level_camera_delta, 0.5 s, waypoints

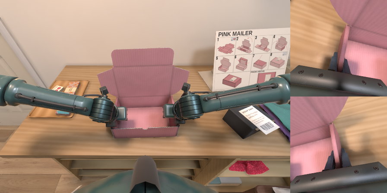R 116 468 365, -7 85 53, 100 6 3, 18. L -121 480 358, 2 86 52, 100 -4 3, 9. Base. Head 0 45. Camera 505, 0 70 71, 100 0 0

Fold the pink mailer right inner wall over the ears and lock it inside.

R503502501499500499490 L499504500501500498492 B499500500
